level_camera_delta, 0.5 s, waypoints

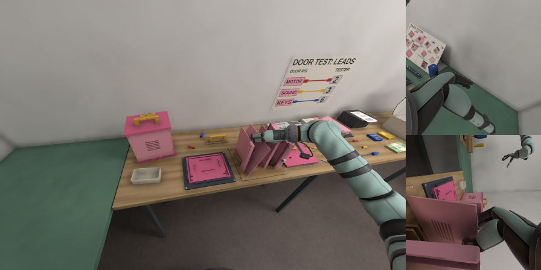R 232 378 406, -30 72 62, -96 -23 -18, 19, tips 13 23 105, 20 55 105, 5 55 105. L -482 118 112, -59 50 64, 55 -33 77, 81, tips 13 10 103, 18 -89 104, 3 -89 105. Base. Head -10 32. Camera 529, 2 66 75, 100 -3 0

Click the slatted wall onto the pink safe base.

R500500503500500500491t500507500i500496500m500495500 L500500500500500500500 B500500500
